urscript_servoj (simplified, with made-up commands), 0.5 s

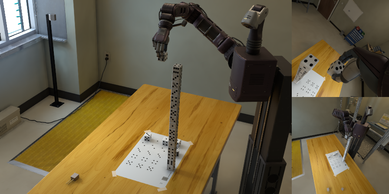R joints 130 38 -99 98 124 -65 -2, 457 -34 643, 0 0 -100, 47 88 0, 33, tips 13 15 105, 19 60 106, 5 60 106, -9 36 47, -18 35 42. Torso joints 881. Base. Camera 661 1537 1261, -7 -88 -47, -100 7 2
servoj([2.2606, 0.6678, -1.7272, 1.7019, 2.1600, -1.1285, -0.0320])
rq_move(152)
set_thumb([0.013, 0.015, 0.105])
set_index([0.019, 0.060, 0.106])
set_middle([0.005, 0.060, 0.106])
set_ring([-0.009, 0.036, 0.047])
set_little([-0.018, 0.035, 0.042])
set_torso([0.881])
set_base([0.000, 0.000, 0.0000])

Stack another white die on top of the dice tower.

servoj([2.3488, 0.6974, -1.7115, 1.9538, 2.1463, -1.0556, 0.1822])
rq_move(199)
set_thumb([0.014, 0.031, 0.102])
set_index([0.019, 0.052, 0.104])
set_middle([0.005, 0.052, 0.103])
set_base([0.000, 0.000, 0.0001])
